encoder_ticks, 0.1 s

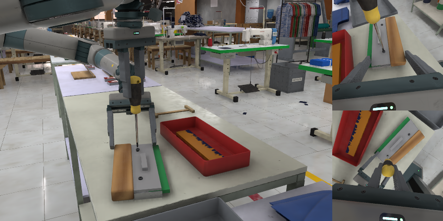R joints 101 46 -91 114 -80 93 -47, 548 -229 197, 0 0 -100, -91 -42 0, 31. L joints 74 15 -92 91 -78 40 -39, 545 -199 36, -15 -75 -64, -98 19 0, 111. Torso joints 706. Base. Camera 384 -969 389, 31 90 -31, 94 -33 -2
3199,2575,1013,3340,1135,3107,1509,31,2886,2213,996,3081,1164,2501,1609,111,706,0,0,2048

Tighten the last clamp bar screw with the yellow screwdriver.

3183,2577,1034,3345,1125,3122,1093,0,2885,2213,995,3081,1163,2500,1610,107,707,0,0,2048
